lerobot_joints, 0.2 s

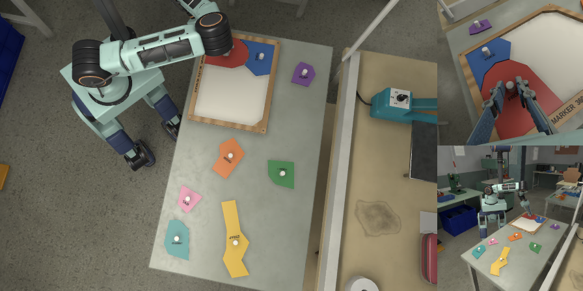R joints -56 78 62 118 68 -102 156, 101 454 38, 68 23 -70, 32 -95 0, 29. Torso joints 375. Camera 570 21 1164, -15 13 -98, 63 78 1
{"j1.pos": -55.9, "j2.pos": 78.0, "j3.pos": 62.1, "j4.pos": 118.2, "j5.pos": 68.2, "j6.pos": -101.7, "j7.pos": 156.2, "grip.pos": 21, "t1.pos": 375.3}

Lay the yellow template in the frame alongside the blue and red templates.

{"j1.pos": -55.5, "j2.pos": 77.0, "j3.pos": 63.0, "j4.pos": 118.8, "j5.pos": 69.1, "j6.pos": -102.0, "j7.pos": 155.8, "grip.pos": 27, "t1.pos": 375.3}
